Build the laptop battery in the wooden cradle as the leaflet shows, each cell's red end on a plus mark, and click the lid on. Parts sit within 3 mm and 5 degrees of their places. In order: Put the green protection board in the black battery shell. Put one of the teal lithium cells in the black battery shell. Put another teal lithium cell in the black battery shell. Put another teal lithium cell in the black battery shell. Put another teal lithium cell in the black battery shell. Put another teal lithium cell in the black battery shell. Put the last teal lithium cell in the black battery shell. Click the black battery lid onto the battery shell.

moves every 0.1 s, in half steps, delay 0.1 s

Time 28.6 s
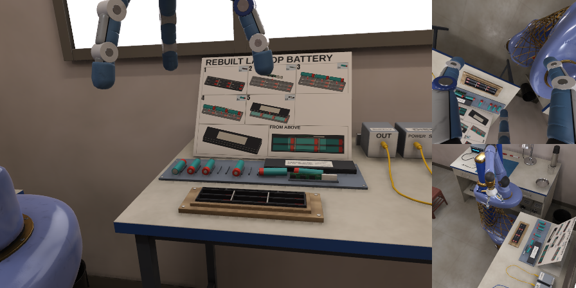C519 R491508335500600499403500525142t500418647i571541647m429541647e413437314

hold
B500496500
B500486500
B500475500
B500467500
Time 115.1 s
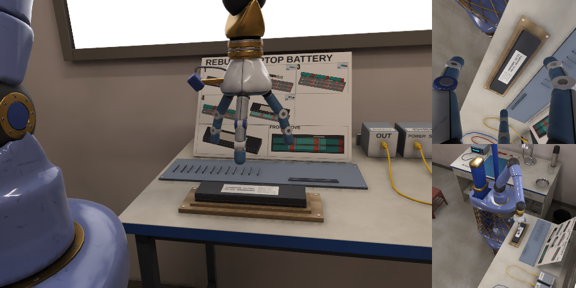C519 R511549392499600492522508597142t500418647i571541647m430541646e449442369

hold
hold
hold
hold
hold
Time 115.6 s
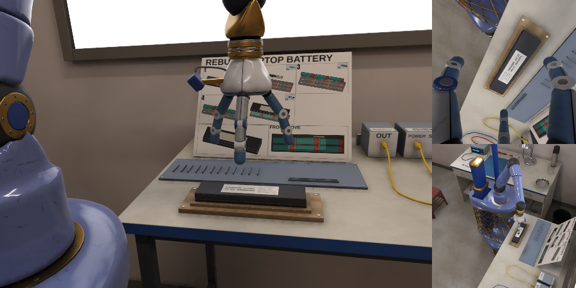C519 R511549392499600492522508597142t500418647i571541647m430541646e449442369

done
